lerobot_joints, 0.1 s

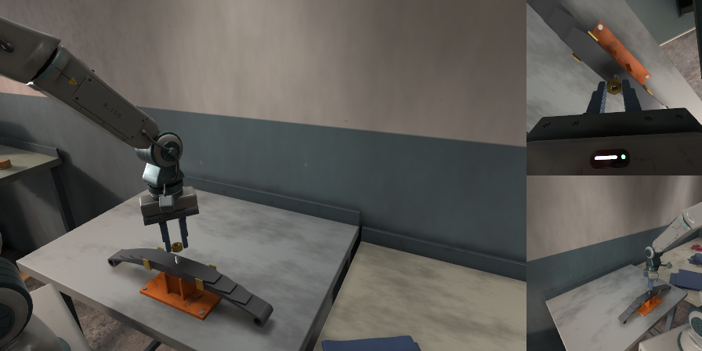R joints -1 4 4 133 -1 43 -62, 389 27 141, 1 -1 -100, -92 38 -1, 25. Torso joints 518. Base. Camera 111 -563 575, 62 67 -41, 72 -69 -3
{"j1.pos": -1.1, "j2.pos": 3.7, "j3.pos": 4.1, "j4.pos": 133.3, "j5.pos": -1.3, "j6.pos": 42.6, "j7.pos": -61.5, "grip.pos": 22, "t1.pos": 517.8, "forward.pos": 0.0, "left.pos": 0.0, "turn_left.pos": 0.0}

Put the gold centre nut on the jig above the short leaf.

{"j1.pos": -1.1, "j2.pos": 3.6, "j3.pos": 4.2, "j4.pos": 133.6, "j5.pos": -1.2, "j6.pos": 42.7, "j7.pos": -62.4, "grip.pos": 14, "t1.pos": 517.8, "forward.pos": 0.0, "left.pos": 0.0, "turn_left.pos": 0.0}
